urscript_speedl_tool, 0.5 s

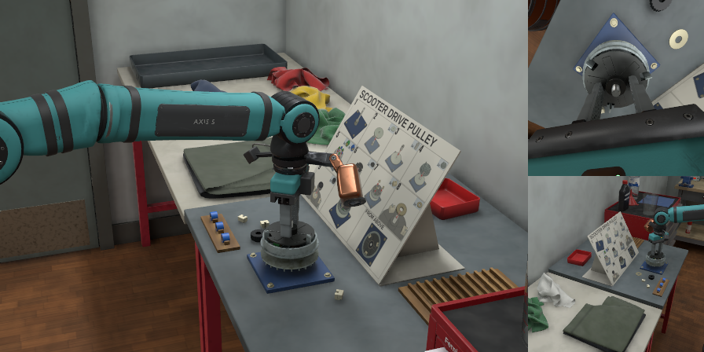R 44 683 1253, 0 100 0, 30 0 95, 40. Base. Camera 786, 0 42 91, 100 1 0

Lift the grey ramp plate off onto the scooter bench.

speedl(in_tool([0.001, -0.001, -0.044, 0.00, 0.00, 0.00]), a=5)
rq_move(252)
set_base([0.000, 0.000, 0.000])
